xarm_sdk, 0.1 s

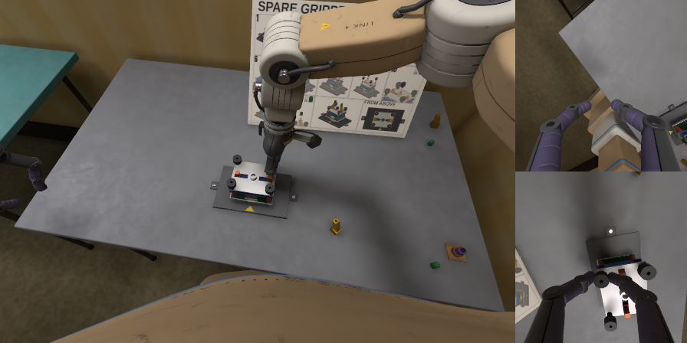R 400 -75 109, 1 -1 -100, -89 45 -1, 15, tips 0 -16 146, 0 16 146. L 307 398 218, 0 0 -100, 68 -73 0, 29, tips 0 23 146, 0 -22 146. Base. Head -5 60. Camera 87 -5 623, 50 -4 -87, -8 -100 0
right.set_servo_cartesian([400.2, -74.6, 108.9, -179.5, -0.3, -116.8])
right.set_gripper_position(104)
right.move_thumb(0.0, -15.6, 145.9)
right.move_index(0.0, 16.5, 146.5)
left.set_servo_cartesian([307.3, 398.2, 218.4, 179.9, -0.2, 42.7])
left.set_gripper_position(193)
left.move_thumb(0.0, 23.0, 146.2)
left.move_index(0.0, -22.2, 146.5)
base.move(0.0, 0.0, 0.0)
head.move(-4.9, 59.9)

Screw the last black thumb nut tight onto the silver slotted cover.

right.set_servo_cartesian([400.4, -71.3, 110.7, -179.8, 0.0, -147.8])
right.set_gripper_position(4)
right.move_thumb(0.0, 1.4, 137.7)
right.move_index(0.0, -8.6, 135.3)
left.set_servo_cartesian([307.6, 398.2, 218.4, 180.0, -0.2, 42.7])
left.set_gripper_position(196)
left.move_thumb(0.0, 23.1, 146.2)
left.move_index(0.0, -22.0, 146.4)
base.move(0.1, 0.0, 0.0)
